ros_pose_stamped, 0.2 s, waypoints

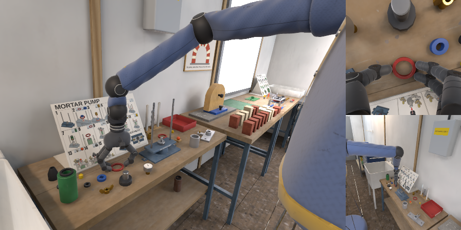R 782 -34 8, 0 0 -100, 39 92 0, 52, tips 0 -38 163, 15 37 164, -15 37 164. Base. Camera 149 402 528, 59 -74 -33, -76 -65 9
pose: {position: {x: 0.7818, y: -0.0335, z: 0.0079}, orientation: {x: -0.201, y: -0.980, z: 0.000, w: 0.000}}
gripper: {position: 0.0524}
thumb: {thumb_x: 0.0000, thumb_y: -0.0379, thumb_z: 0.1627}
index: {index_x: 0.0152, index_y: 0.0370, index_z: 0.1640}
middle: {middle_x: -0.0152, middle_y: 0.0370, middle_z: 0.1640}
base: {forward: 0.0000, left: 0.0000, turn_left: 0.000}

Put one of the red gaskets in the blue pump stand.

pose: {position: {x: 0.7817, y: -0.0335, z: 0.0075}, orientation: {x: -0.201, y: -0.980, z: 0.000, w: 0.000}}
gripper: {position: 0.0440}
thumb: {thumb_x: 0.0000, thumb_y: -0.0339, thumb_z: 0.1587}
index: {index_x: 0.0152, index_y: 0.0320, index_z: 0.1600}
middle: {middle_x: -0.0152, middle_y: 0.0320, middle_z: 0.1600}
base: {forward: -0.0002, left: -0.0002, turn_left: 0.000}
